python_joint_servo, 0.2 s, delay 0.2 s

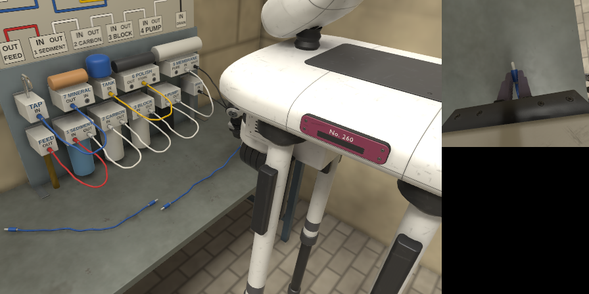R joints 97 92 -104 115 62 -85 111, 574 -379 67, 0 -42 -91, -100 -2 0, 12. Torso joints 616. Base. Camera -154 637 855, 55 -63 -55, -74 -67 3
arm.servo_j([1.688, 1.601, -1.822, 2.004, 1.078, -1.481, 1.944])
arm.gripper.move(0.012)
torso.move(0.616)
base.move(0.000, 0.000, 0.000)

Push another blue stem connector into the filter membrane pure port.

arm.servo_j([1.707, 1.737, -1.634, 1.980, 1.258, -1.414, 1.522])
arm.gripper.move(0.000)
